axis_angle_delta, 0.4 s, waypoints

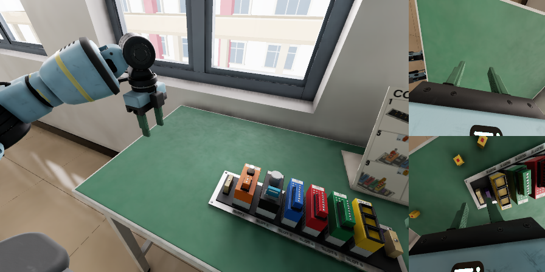R 513 -261 129, 0 1 -100, 18 98 1, 41. L 550 359 148, 1 0 -100, 100 -1 1, 53. Base. Camera 219 36 441, 73 34 -60, 42 -91 0

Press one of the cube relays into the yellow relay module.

right position: -0.5 -10.2 -0.5; rotation: 0.00 0.04 -1.00 8.5; gripper: 4.1
left position: 0.0 0.0 0.0
base: 0.0 0.0 0.0
